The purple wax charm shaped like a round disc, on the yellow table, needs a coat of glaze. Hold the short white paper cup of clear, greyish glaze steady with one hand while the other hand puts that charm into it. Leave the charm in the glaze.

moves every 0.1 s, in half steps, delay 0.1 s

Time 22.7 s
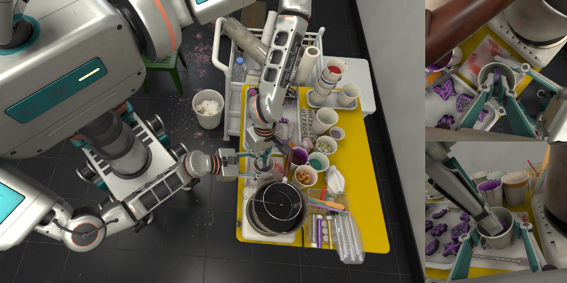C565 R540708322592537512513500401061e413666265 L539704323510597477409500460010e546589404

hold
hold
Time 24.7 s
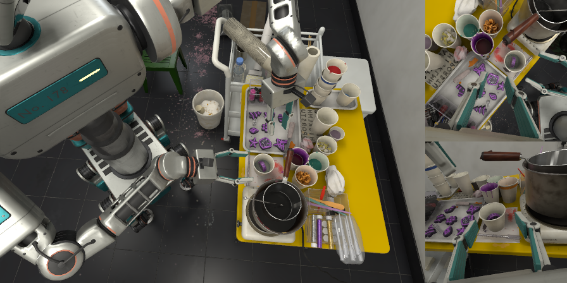C565 R521697316592538512513500401080e402667250 L547672342510596476408500460040e533593440

R476486483
R489494492
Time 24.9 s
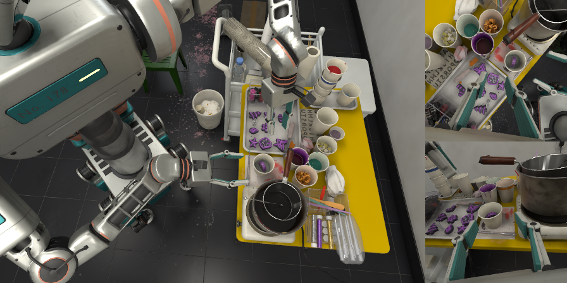C565 R517695314592537512513500401080e399666246 L547672342510597476408500460040e533593440

R496498497
hold
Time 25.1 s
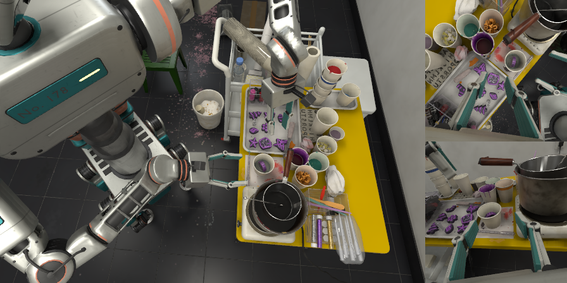C565 R517695314592537512513500401080e398666245 L547672342510597476408500460040e533593440

hold
hold
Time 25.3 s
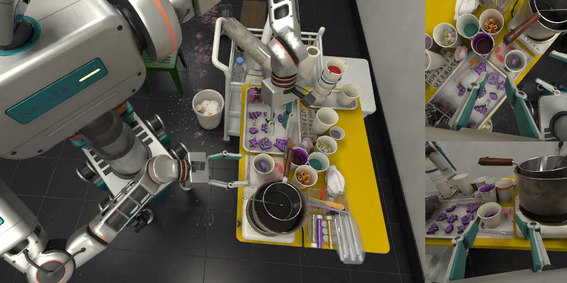C565 R516695314592537512513500401080e398666245 L547672342510597476408500460040e533593440

hold
hold
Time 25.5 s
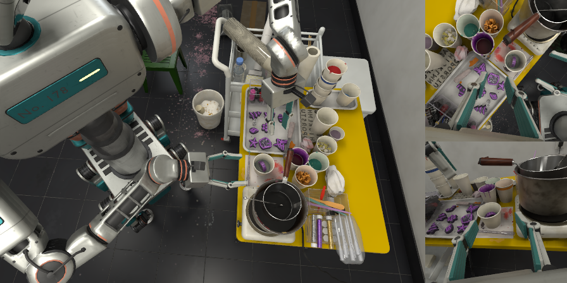C565 R516695314592537512513500401080e398666245 L547672342510597476408500460040e533593440

hold
hold
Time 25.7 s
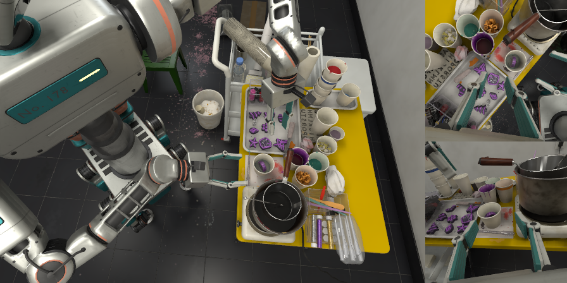C565 R516695314592537512513500401080e398666245 L547672342510597476408500460040e533593440

hold
hold
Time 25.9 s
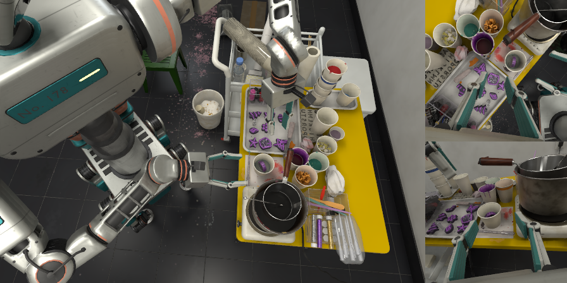C565 R516695314592537512513500401080e398666245 L547672342510597476408500460040e533593440

hold
hold
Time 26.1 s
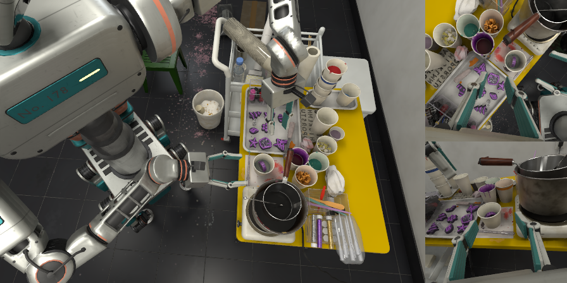C565 R516695314592537512513500401080e398666245 L547672342510597476408500460040e533593440

hold
hold
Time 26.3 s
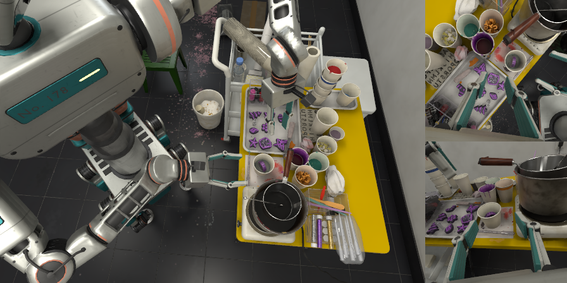C565 R516695314592537512513500401080e398666245 L547672342510597476408500460040e533593440

hold
hold
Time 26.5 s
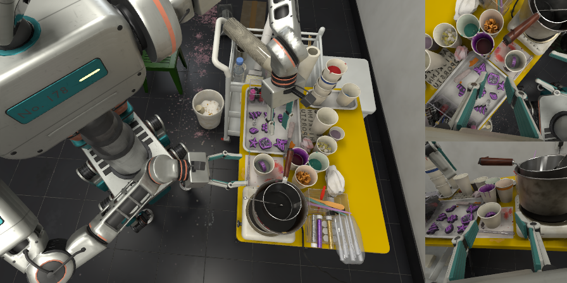C565 R516695314592537512513500401080e398666245 L547672342510597476408500460040e533593440

done
